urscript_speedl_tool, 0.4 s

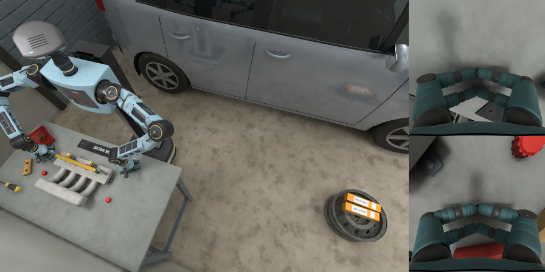R -1053 1128 484, 0 100 0, -84 0 -54, 0, tips 19 -7 109, 19 9 109, -19 6 108, -19 -6 108. L -509 1136 391, 0 100 0, -96 0 -29, 1, tips 19 8 108, 19 -9 108, -19 -6 108, -19 6 108. Base. Camera 1950, -6 88 47, 100 6 0

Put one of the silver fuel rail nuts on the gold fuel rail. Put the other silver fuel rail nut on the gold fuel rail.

speedl(in_tool([0.000, 0.000, 0.000, 0.00, 0.00, 0.00]), a=5) # right
rq_move(255) # right
set_thumb([0.000, 0.000, 0.000]) # right
set_index([0.000, 0.000, 0.000]) # right
set_middle([0.000, 0.000, 0.000]) # right
set_ring([0.000, 0.000, 0.000]) # right
speedl(in_tool([0.000, 0.002, -0.019, 0.00, 0.00, 0.00]), a=5) # left
rq_move(255) # left
set_thumb([0.000, 0.000, 0.000]) # left
set_index([0.000, 0.000, 0.000]) # left
set_middle([0.000, 0.000, 0.000]) # left
set_ring([0.000, 0.000, 0.000]) # left
set_base([0.000, 0.000, 0.000])
